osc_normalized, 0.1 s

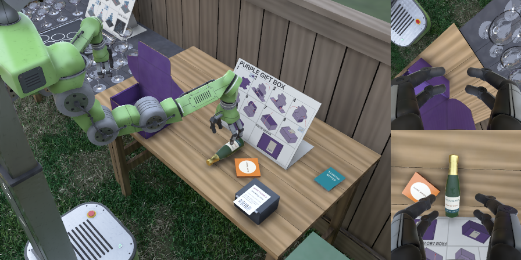R 587 -371 895, 0 0 -100, -5 100 0, 75, tips 19 -46 147, 18 45 147, -18 45 147, -18 -45 147. L 459 265 926, 14 0 -99, 63 77 9, 36, tips 18 26 131, 18 -26 131, -18 -26 131, -18 26 131. Base. Camera -300 -1148 2033, 49 53 -69, 73 -68 0

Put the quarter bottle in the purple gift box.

[0.002, -0.014, -0.124, 0.001, 0.001, -0.069, -0.19, 0.000, 0.000, 0.000, 0.000, 0.000, 0.000, 0.000, 0.000, 0.000, 0.000, 0.000, 0.000, 0.000, 0.000, 0.000, 0.000, 0.000, 0.000, 0.43, 0.000, 0.000, 0.000, 0.000, 0.000, 0.000, 0.000, 0.000, 0.000, 0.000, 0.000, 0.000, 0.000, 0.000, 0.000]
